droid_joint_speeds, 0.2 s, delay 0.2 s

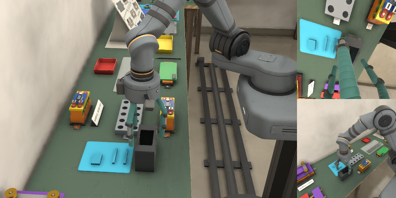R joints 27 -69 29 107 -14 52 58, 465 168 97, 0 0 -100, -50 -87 0, 100. Torso joints 721. Base. Camera 388 1011 762, 6 -84 -54, -100 -7 0

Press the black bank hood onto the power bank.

[0.01, -0.03, 0.10, 0.04, 0.01, -0.18, 0.10, 0.47, 0.000, 0.000, 0.000, 0.00]
